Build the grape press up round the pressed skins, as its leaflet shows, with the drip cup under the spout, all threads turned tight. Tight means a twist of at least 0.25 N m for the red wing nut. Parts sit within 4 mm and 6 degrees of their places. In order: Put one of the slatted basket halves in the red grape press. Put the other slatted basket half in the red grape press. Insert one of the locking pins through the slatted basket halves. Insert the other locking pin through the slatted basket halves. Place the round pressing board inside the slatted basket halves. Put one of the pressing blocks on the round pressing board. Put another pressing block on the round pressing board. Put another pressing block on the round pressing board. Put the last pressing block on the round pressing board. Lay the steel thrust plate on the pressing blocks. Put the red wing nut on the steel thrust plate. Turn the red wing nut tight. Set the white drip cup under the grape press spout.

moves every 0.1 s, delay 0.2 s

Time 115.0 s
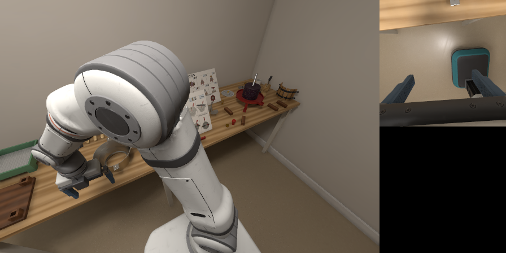C543 R410636311500600500589500546110e483524289

hold
R500495500
R500486500
R500473500
R500460500
R500453500
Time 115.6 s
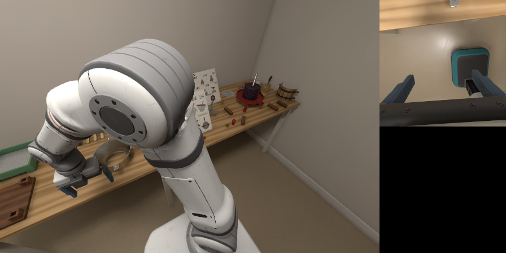C543 R410629311500600500589500546110e486523288

R500451500
R500459500
R500471500
R500484500
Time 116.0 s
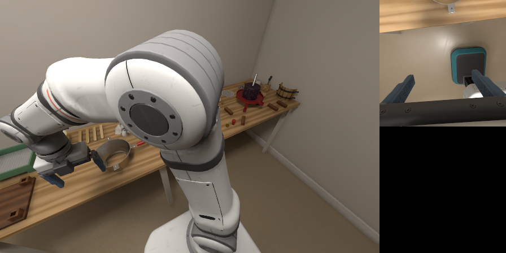C543 R410610311499600500589501546110e494521286

hold
hold
hold
hold
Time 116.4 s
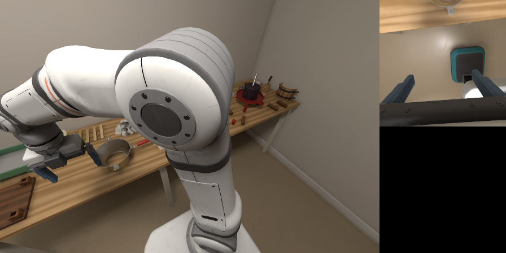C543 R410606311500600500589500546110e495521285

B501500499
B504500493
B509500482
B515500467
R500500503 B522499452
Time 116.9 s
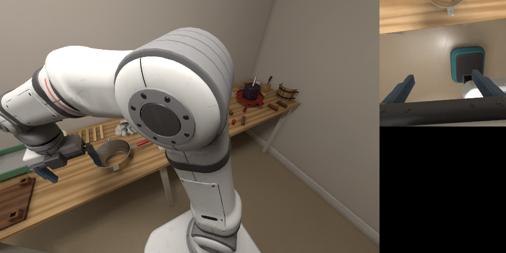C542 R410605311500600500589500546110e495521286

R500500502 B527499437
B532498424
R500500501 B535498412
B539496401
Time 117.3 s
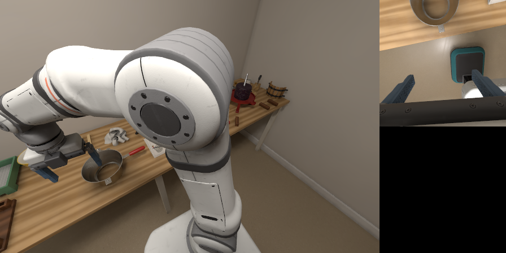C543 R410606312500600500589500546110e495521286

R501500502500501500500 B541495394
B541495390
B541493389
R501500501 B542490395
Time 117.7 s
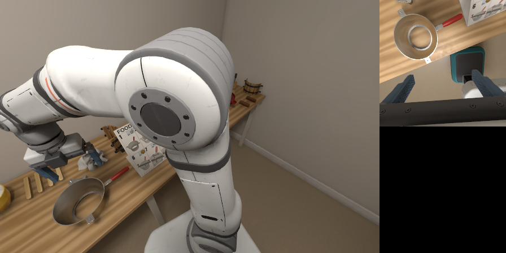C543 R410606312500600500589500545110e496521283

B538491401
B535489412
B535485435
B530485447
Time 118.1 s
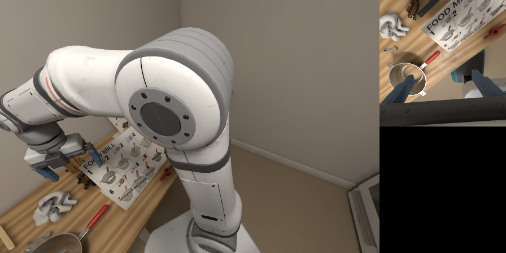C542 R410606312500600500589500545110e497521284

B523485457
R499500496500499500500 B519482475
B512481489
R500500499 B505481500
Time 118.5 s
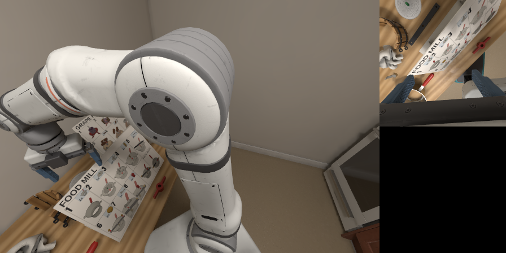C543 R410606312500600500589500546110e495521285

hold
R501499499
R500500501
hold
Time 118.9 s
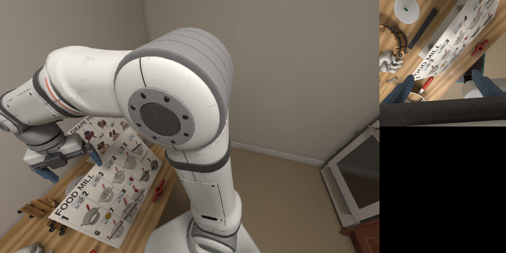C543 R410606311500600500589500546110e495521285

hold
hold
hold
hold
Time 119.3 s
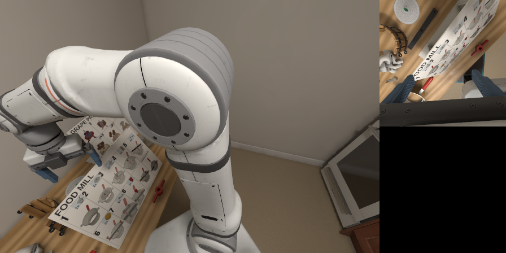C543 R410606311500600500589500546110e495521285

R493503500500497500495 B500500500
R483506500500494500482
R469512500500490500500
R458517499500486500474
R449520499500483500500
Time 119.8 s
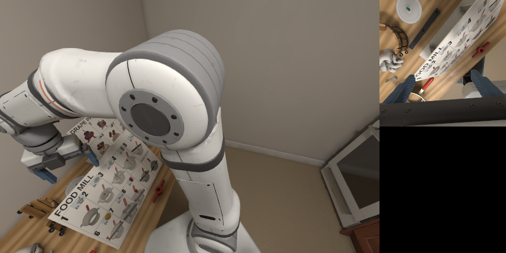C543 R405607311500600500586500551098e488523287

R444522499500481500477
R443524499500480500500
R443526499500480501478
R443529499500481501500
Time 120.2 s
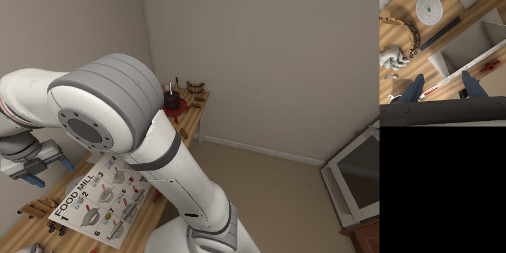C543 R386615311501600500572500569068e472529290

R444533499500481501482
R450540499500483501500
R459545500500486501494
R472546500500490501500
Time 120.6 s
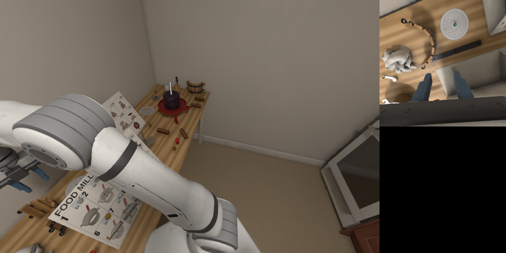C543 R358630310501600500546500589035e444550293

R483545500500494501500
R493536500
R498525500
R500513500
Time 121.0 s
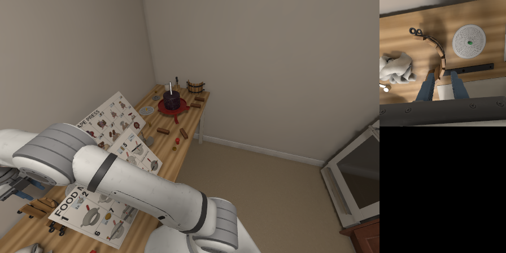C543 R348650310500600500534500594031e434562294

R501504500500499500500
hold
hold
R500504501500501500496
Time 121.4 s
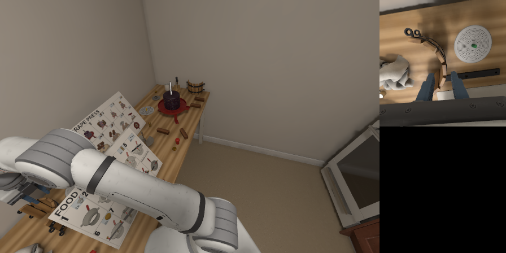C543 R347655310500600500533500594031e433564294

R500510501500501500492
R501519502
R501524502
R501522501
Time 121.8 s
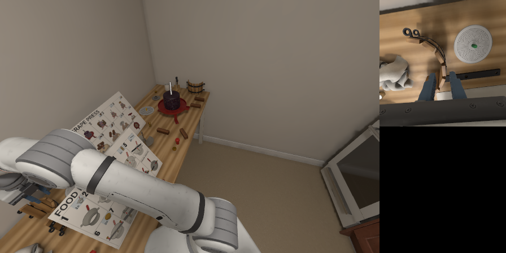C543 R347658311500600500534500594023e432565295

R501517500
R500509500
hold
hold
